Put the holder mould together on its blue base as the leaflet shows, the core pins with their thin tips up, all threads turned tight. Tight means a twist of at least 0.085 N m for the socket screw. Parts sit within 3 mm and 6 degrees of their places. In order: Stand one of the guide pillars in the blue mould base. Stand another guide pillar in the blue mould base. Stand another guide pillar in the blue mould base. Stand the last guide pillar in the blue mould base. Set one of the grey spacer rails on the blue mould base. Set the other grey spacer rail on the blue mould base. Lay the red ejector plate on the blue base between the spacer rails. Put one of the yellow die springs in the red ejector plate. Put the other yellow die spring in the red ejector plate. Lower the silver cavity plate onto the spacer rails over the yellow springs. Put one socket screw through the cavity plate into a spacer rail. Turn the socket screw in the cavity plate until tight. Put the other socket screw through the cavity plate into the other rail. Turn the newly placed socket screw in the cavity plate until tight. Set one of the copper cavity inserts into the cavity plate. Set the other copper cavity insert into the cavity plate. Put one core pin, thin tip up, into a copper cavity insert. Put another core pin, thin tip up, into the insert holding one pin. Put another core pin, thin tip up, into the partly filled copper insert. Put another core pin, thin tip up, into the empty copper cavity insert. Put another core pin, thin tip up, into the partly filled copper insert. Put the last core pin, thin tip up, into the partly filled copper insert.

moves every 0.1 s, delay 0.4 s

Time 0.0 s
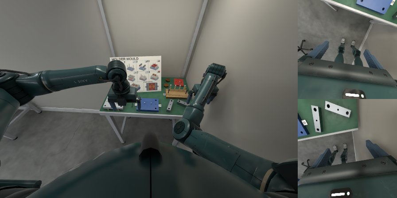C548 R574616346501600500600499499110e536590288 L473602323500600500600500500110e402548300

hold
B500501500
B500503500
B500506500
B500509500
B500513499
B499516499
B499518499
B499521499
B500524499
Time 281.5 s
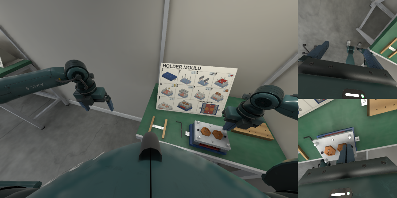C548 R587612302500600501596500473002e634551243 L439602323500600500600500499110e379545278

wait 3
R500501499
R501502499
R501504499
R500505500
R500506500
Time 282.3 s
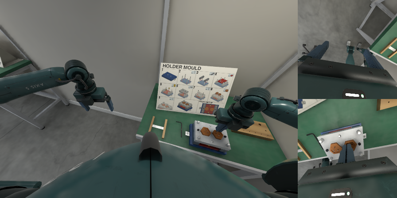C548 R584614301500600500596500473002e633555245 L439602323500600500600500500110e379545278

R500506500
R500506500
R500506500
R500506500
R500505500
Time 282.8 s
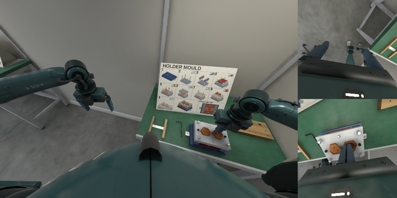C548 R584616301500600500596500473002e633555244 L439602322500600500600500500110e379545278

R500503500
hold
hold
R500501500500500500512
hold
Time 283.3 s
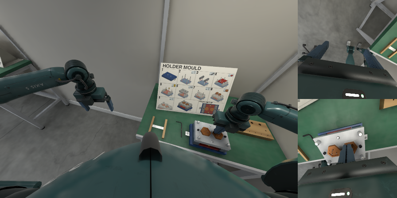C548 R584619301500600500596500473002e633556244 L439602323500600500600500500110e379545278

hold
hold
R502492500
R504476501
R516472501500498500500
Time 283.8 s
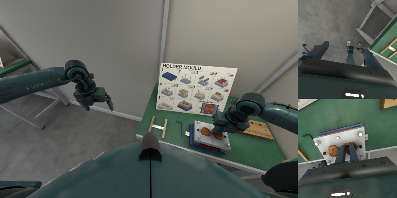C548 R584619301500600500596500473014e632556244 L439602322500600500600500500110e379545278

R533483501499493500500
R546497501499490500503
R551507502500490500500
R551511501500490500500
R552513501500490500500
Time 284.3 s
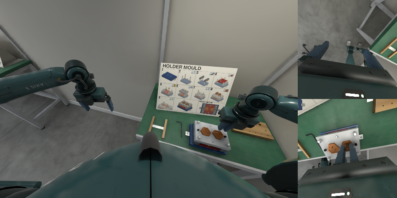C548 R591610301500600500597500478014e635547241 L439602323500600500600500499110e379545278

R552513501500490500500
R551513501501490500500
R551513501500490500500
R551513501500490499500
R551513502500490499503
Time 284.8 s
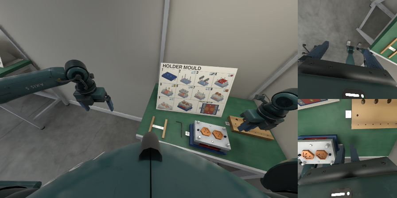C548 R618616302500600499600500496017e635532235 L439602323500600500600500499110e379545278

R551512501500490499500
R549512501500490500500
R546512501500491500500
R533509501500493500500
R516505501
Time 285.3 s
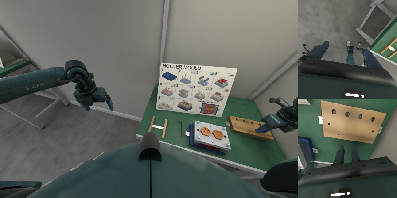C548 R646622303500600499599500514020e635536236 L439602323500600500600500500110e379545278

hold
hold
hold
R500508501501500499500
R500515502501499498500
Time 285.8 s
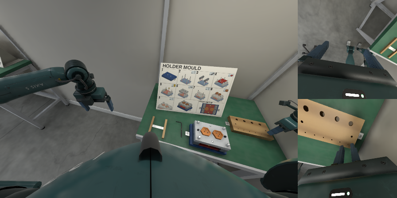C548 R660626303499600499597501524020e635544239 L439602322500600500600500500110e379545278

R499513501
R499506501
hold
hold
R500500500500500500480
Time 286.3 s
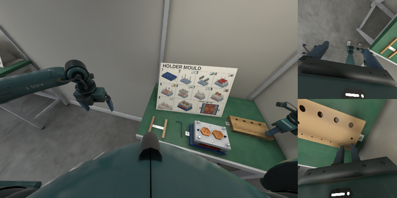C548 R660630304501600500597499525020e635546239 L439602322500600500600500500110e379545278

hold
hold
hold
hold
hold
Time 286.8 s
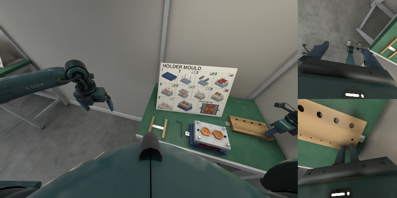C548 R660631304501600500597499525007e635546240 L439602323500600500600500499110e379545278

R500487500
R498475500500502500500
R483472499500510500500
R465478498500518500500
R453485497500524500500
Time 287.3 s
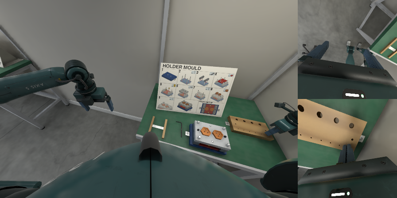C548 R660629304501600500597499525002e635545239 L439602322500600500600500499110e379545278

R448489497500527501500
R446491498500528501500
R446492498500528501500e500497495
R446492497500528501500e500501498
R447492498500528501500
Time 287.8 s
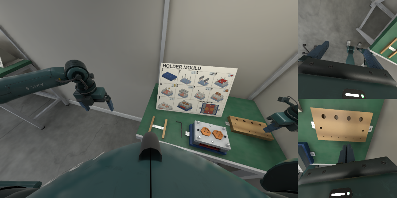C548 R642618303502600500600498492002e635531235 L439602323500600500600500500110e379545278

R447492497500529501500
R446491498500529501500
R447492497500529501500
R449494497500528501500
R459501498500522500500
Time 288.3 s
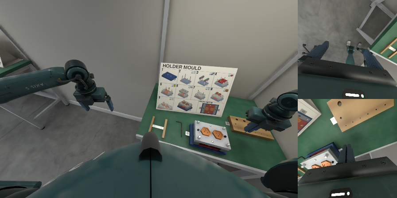C548 R613614301501600500582499443002e635532235 L439602322500600500600500500110e379545278

R471507499500515500500
R485507500500508501500
hold
hold
hold
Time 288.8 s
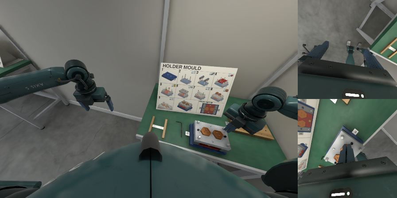C548 R590613300501600500551499414002e634547241 L439602322500600500600500499110e379545278

hold
R500501499
R500502498
R500504498
R500505499
R500506500
R500506500
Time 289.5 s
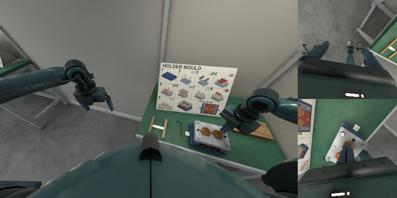C548 R588614300500600500549500413002e634548241 L439602323500600500600500500110e379545278

R500506500
R500506500
R500506500
R500505500
R500503500
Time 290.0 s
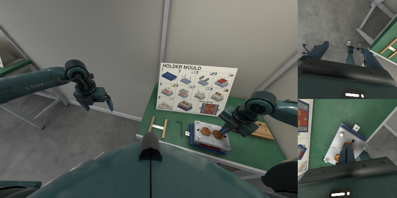C548 R588616299500600500549500413002e634549241 L439602322500600500600500500110e379545278

R500500500
hold
hold
hold
hold
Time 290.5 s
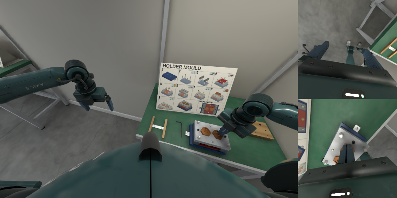C548 R588618299500600500549500413002e634550241 L439602323500600500600500500110e379545278

hold
R500500500500500500512
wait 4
R501492500
R502480499500500500510
R508470496
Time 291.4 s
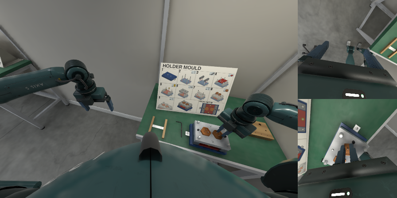C548 R588618299500600500549500413014e634550241 L439602323500600500600500499110e379545278

R516466491500500500517
R523465489
R525466487500500500508
R523469488
R520474489
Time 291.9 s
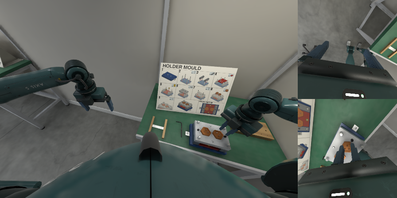C548 R591609298500600500549500413028e635539238 L439602322500600500600500500110e379545278

R514483493
R506492497
hold
hold
hold
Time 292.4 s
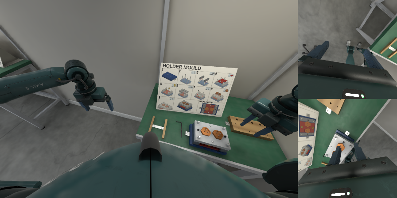C548 R603593292500600500549500413041e631515226 L439602323500600500600500500110e379545278

hold
hold
hold
hold
hold
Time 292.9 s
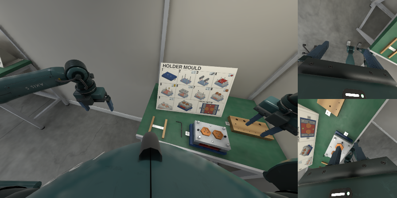C548 R603592292500600500549500413041e631515226 L439602323500600500600500499110e379545278

hold
hold
hold
hold
hold
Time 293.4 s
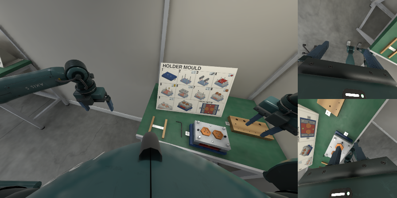C548 R603592292500600500549500413041e631515226 L439602323500600500600500499110e379545278

done
